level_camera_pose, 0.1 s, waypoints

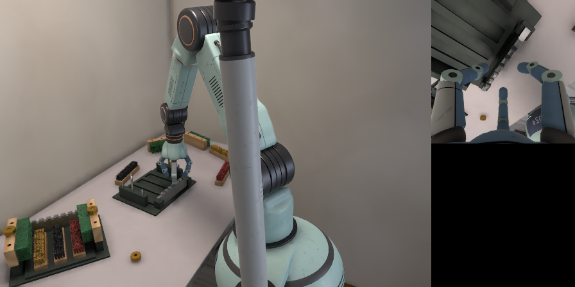R -138 624 1001, -2 100 0, 90 2 -44, 58, tips 0 -37 146, 32 19 146, -32 19 147. Base. Camera 714, 1 44 90, 100 -2 0
R465656500498600500590502456058t500500500i500500500m500500500 B500500500

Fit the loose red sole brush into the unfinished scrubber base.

R472653506499600500600501502058
